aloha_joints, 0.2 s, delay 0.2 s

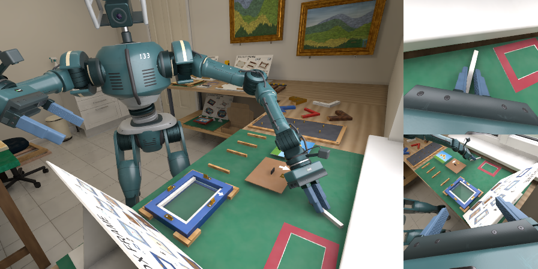R joints 82 38 -60 78 -66 80 -53, 548 -105 342, 3 74 -67, 100 2 7, 110. L joints 63 56 -89 61 53 -24 -135, 632 495 29, 69 15 -71, 22 -98 1, 16. Torso joints 383. Base. Camera 1020 106 496, -90 15 -42, 20 98 -9
[1.093, 0.972, -1.550, 1.072, 0.933, -0.421, -2.360, 0.14, 1.424, 0.666, -1.049, 1.363, -1.152, 1.398, -0.927, 1.00, 0.383, 0.000, 0.000, 0.000]

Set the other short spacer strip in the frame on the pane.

[1.091, 0.985, -1.544, 1.098, 0.910, -0.432, -2.337, 0.00, 1.424, 0.666, -1.049, 1.364, -1.152, 1.398, -0.927, 1.00, 0.383, 0.000, 0.000, 0.000]
